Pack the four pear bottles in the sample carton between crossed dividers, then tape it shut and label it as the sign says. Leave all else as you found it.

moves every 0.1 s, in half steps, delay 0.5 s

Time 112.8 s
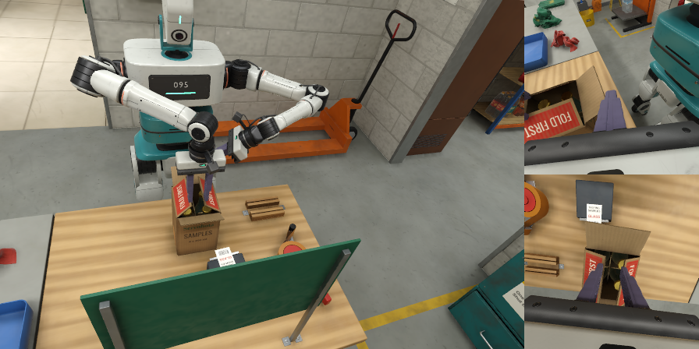C543 R481686414499600499405499469037e411608436 L477688459423564497495499600000e576644520

R503480502502498494500
R506480505504498495530
R508484506502500497500
hold
R505494504
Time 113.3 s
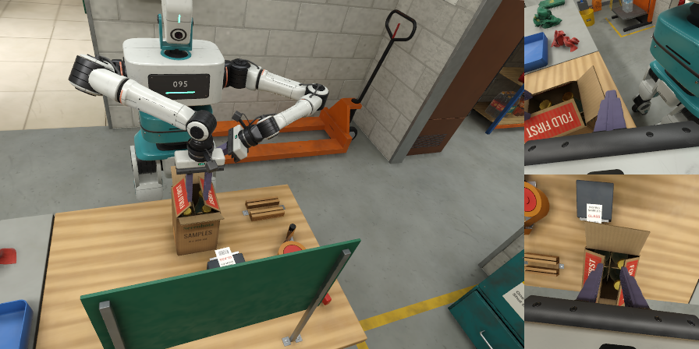C543 R481685414499600499405499469038e410607436 L477688459423564497495499600000e576643520

hold
hold
R505498504
R505512504
R505528504
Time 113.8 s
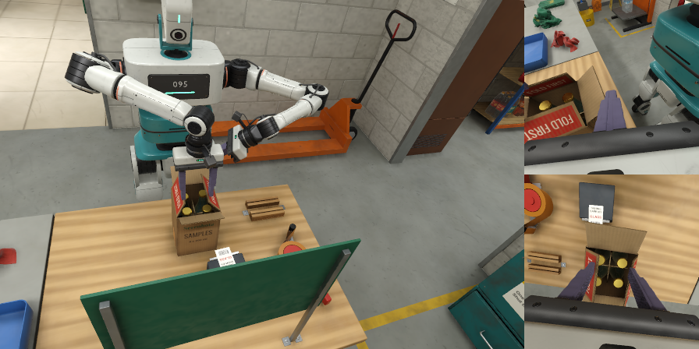C543 R481683414501600499405501468071e409606436 L477688459423564497495499600000e576643520

R502542501
R496556499503500500487
R490566497 L503506492500498497500
R493556500504498498480 L501504488
R494536501 L505492476498500499500
R494528501 L513482460
R491524498502500501500 L515482451e492490471
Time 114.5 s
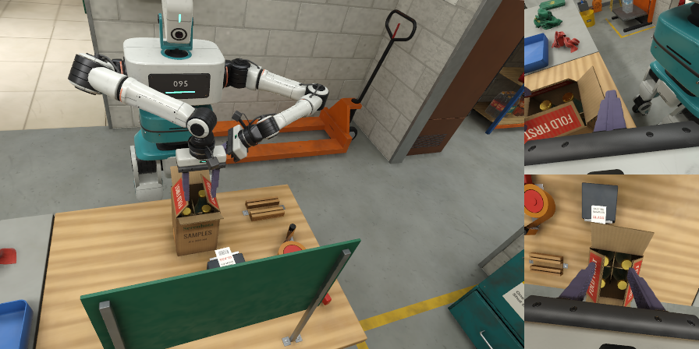C543 R483687415501600499405500469070e411608436 L478688459423564496495500600000e576643520

L514486448e488490473
L517492448e486494472
L517498448
L516508449
L515518451
